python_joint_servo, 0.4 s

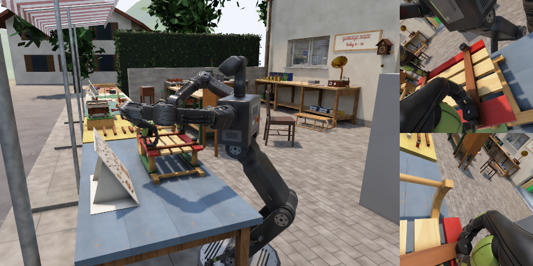R joints 119 1 -114 94 111 -104 167, 412 -40 177, 1 0 -100, 8 -100 1, 26, tips 14 25 125, 24 64 126, 6 68 126, -10 43 56, -22 42 51. L joints 112 63 -113 90 137 -91 -96, 403 306 178, 0 -2 -100, 49 87 -1, 26, tips 16 -25 124, 24 -67 126, 6 -66 125, -10 -43 56, -22 -41 51. Torso joints 412. Base. Camera -390 1444 592, 40 -88 -25, -91 -41 0
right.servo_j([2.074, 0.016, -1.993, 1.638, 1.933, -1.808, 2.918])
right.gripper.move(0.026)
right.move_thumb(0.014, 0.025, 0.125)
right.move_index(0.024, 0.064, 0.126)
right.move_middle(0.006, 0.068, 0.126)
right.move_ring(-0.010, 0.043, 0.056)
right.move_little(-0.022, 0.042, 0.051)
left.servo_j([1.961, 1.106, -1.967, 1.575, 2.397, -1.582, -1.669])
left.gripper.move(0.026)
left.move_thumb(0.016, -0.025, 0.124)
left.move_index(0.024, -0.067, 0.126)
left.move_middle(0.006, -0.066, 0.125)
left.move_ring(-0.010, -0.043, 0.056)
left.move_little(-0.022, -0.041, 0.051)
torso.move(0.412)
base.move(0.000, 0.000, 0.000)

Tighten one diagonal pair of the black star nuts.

right.servo_j([2.071, 0.015, -1.994, 1.636, 1.937, -1.807, 2.919])
right.gripper.move(0.046)
right.move_thumb(0.015, 0.017, 0.124)
right.move_index(0.023, 0.079, 0.125)
right.move_middle(0.007, 0.075, 0.126)
right.move_ring(-0.010, 0.042, 0.059)
right.move_little(-0.022, 0.041, 0.054)
left.servo_j([1.959, 1.101, -1.967, 1.569, 2.398, -1.587, -1.676])
left.gripper.move(0.043)
left.move_thumb(0.015, -0.017, 0.124)
left.move_index(0.024, -0.075, 0.125)
left.move_middle(0.006, -0.075, 0.125)
left.move_ring(-0.010, -0.042, 0.060)
left.move_little(-0.022, -0.040, 0.054)
